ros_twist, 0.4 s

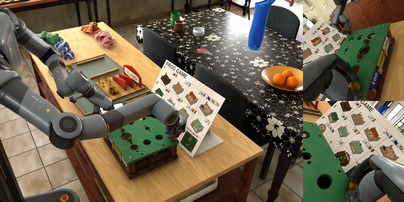R 681 -245 132, -2 -1 -100, 75 66 -2, 17, tips 16 31 123, 25 64 124, 6 64 124, -13 40 61. L 427 -53 131, 1 0 -100, -92 40 -1, 17, tips 17 -31 122, 25 -65 124, 6 -63 124, -13 -40 60. Base. Camera 326 -1125 983, 23 78 -58, 96 -29 -1

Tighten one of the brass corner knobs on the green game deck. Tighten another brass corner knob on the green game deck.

right_twist: {linear: {x: 0.003, y: 0.005, z: 0.000}, angular: {x: -0.01, y: -0.01, z: -1.68}}
right_gripper: {position: 0.002}
right_thumb: {thumb_x: -0.003, thumb_y: -0.013, thumb_z: 0.006}
right_index: {index_x: 0.000, index_y: 0.006, index_z: 0.004}
right_middle: {middle_x: 0.000, middle_y: 0.004, middle_z: 0.001}
right_ring: {ring_x: 0.000, ring_y: 0.003, ring_z: -0.007}
left_twist: {linear: {x: 0.000, y: 0.002, z: -0.001}, angular: {x: 0.00, y: 0.00, z: -1.89}}
left_gripper: {position: 0.002}
left_thumb: {thumb_x: -0.002, thumb_y: 0.007, thumb_z: 0.003}
left_index: {index_x: 0.000, index_y: -0.003, index_z: 0.001}
left_middle: {middle_x: 0.000, middle_y: 0.000, middle_z: 0.000}
left_ring: {ring_x: 0.000, ring_y: -0.001, ring_z: -0.003}
cmd_vel: {linear: {x: 0.000, y: 0.000}, angular: {z: 0.000}}
